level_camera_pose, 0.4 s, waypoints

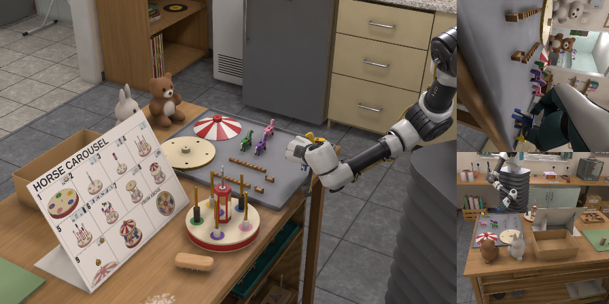R 233 993 1523, 42 57 70, -86 0 51, 5, tips 15 32 124, 16 60 125, 7 44 68, -10 40 60, -21 39 54. Base. Camera 1860, 0 54 84, 100 0 0
R558748631542557570414500551005t500500500i500500500m500500500r500500500l500500500 B500500500

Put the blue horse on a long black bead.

R548740620522557579404500527000t501511497i501491497m500500496r500501497l500501498
